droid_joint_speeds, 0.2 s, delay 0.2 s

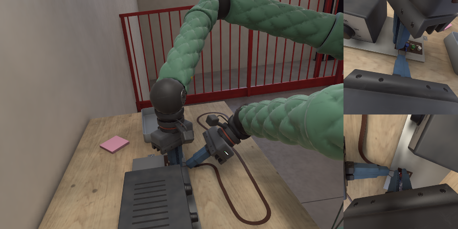R joints -64 146 56 101 -72 68 -60, 791 -148 32, 0 0 -100, 89 46 0, 9. L joints 105 11 -116 114 -143 76 113, 746 -156 17, 82 -10 -57, -12 -99 0, 0. Torso joints 538. Camera 874 383 456, -14 -88 -44, -97 21 -11

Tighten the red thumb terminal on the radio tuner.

[-0.02, 0.01, 0.01, -0.04, 0.00, 0.01, 2.01, 0.95, 0.00, 0.00, 0.00, 0.00, 0.00, 0.00, 0.00, 1.00, 0.002]
